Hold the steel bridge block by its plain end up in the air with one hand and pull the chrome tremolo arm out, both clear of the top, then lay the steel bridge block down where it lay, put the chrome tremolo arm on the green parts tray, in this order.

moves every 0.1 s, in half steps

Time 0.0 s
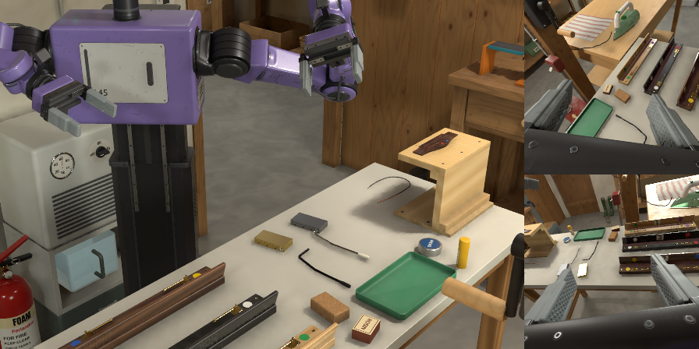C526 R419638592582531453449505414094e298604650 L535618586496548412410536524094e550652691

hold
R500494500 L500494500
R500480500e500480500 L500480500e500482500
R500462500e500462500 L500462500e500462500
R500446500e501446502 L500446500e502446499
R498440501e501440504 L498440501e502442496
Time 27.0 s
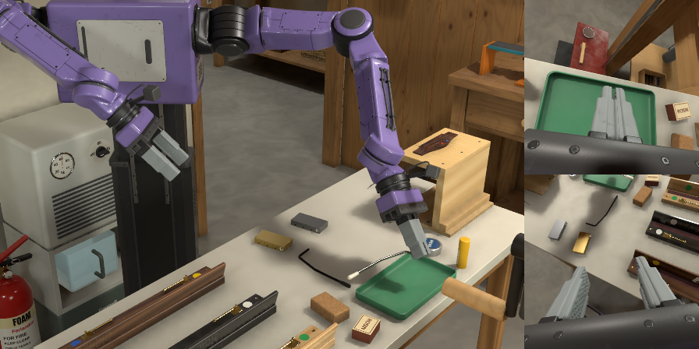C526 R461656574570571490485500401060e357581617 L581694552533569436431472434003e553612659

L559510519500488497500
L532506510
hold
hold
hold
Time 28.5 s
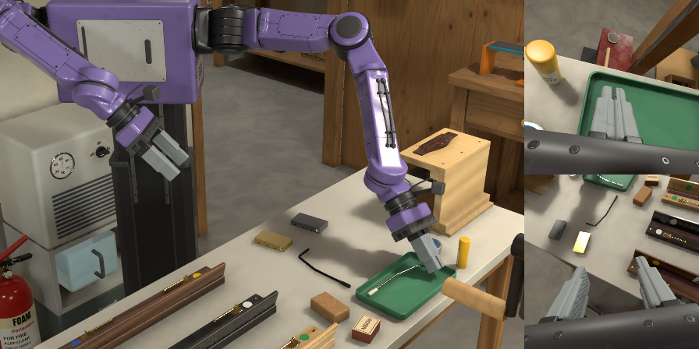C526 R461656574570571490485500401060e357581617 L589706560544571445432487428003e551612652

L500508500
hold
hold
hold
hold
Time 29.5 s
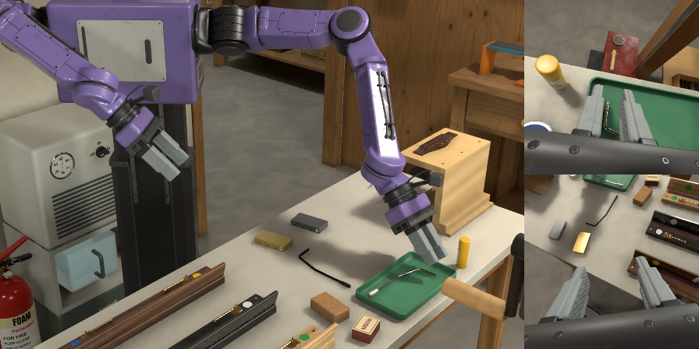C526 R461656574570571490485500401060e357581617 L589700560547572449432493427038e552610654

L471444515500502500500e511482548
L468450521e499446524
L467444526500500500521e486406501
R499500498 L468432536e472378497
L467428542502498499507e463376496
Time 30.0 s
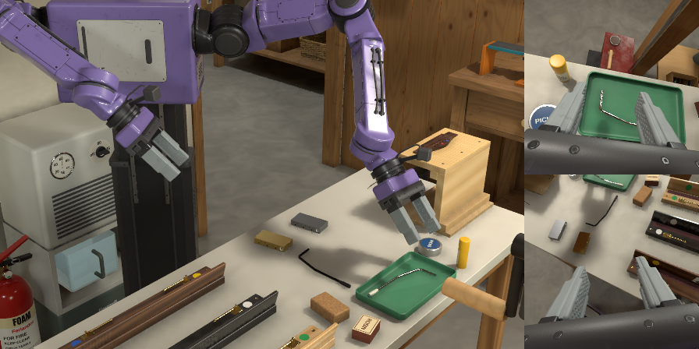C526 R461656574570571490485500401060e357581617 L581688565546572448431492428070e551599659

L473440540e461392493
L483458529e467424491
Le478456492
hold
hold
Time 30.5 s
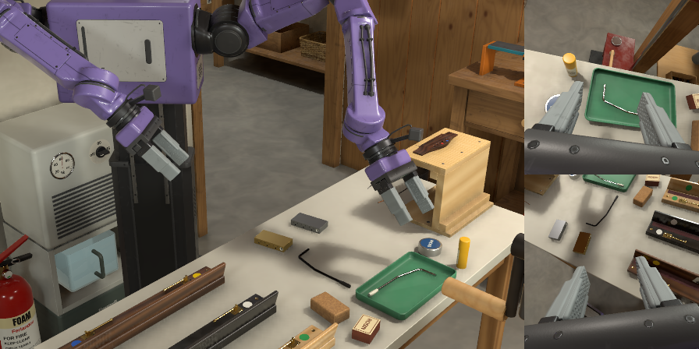C526 R461656574570571490485500401060e357581617 L579681569547572449431493428070e546584658

hold
L498498501
hold
hold
hold
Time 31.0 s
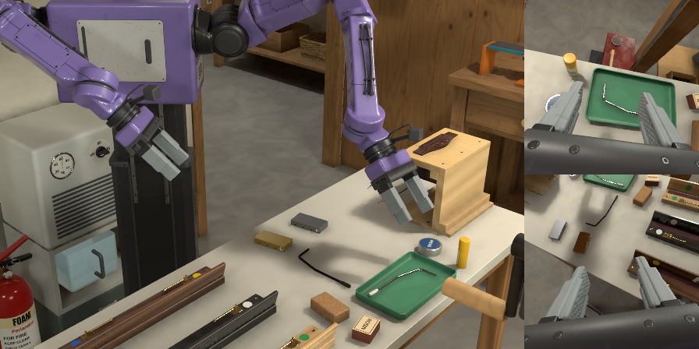C526 R461655574570571490485500401060e357581617 L579681569547572449431493428070e545584658

hold
hold
hold
hold
hold
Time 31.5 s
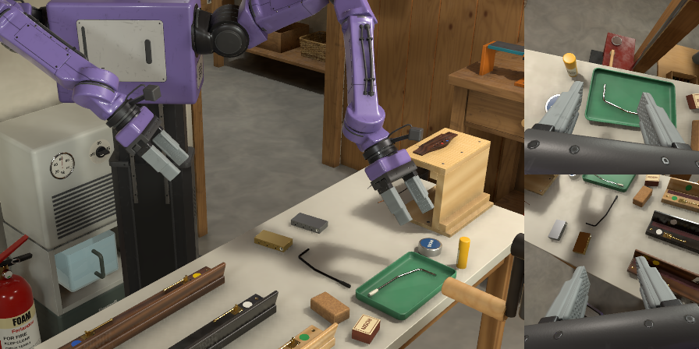C526 R461655574570571490485500401060e357581617 L579681569547572449431493428070e545584658

done
